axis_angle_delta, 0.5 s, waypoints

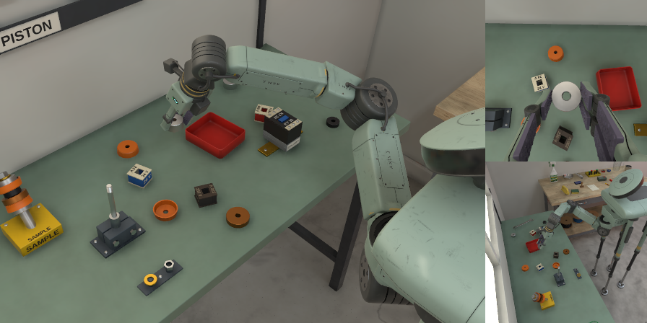R 809 45 183, 46 1 -89, 2 -100 0, 42. Base. Camera 28 649 978, 50 -53 -69, -70 -71 4

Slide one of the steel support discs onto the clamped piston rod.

position: -5.6 18.5 3.8; rotation: 0.02 0.01 1.00 12.2; gripper: 3.2
base: 0.0 0.0 0.0
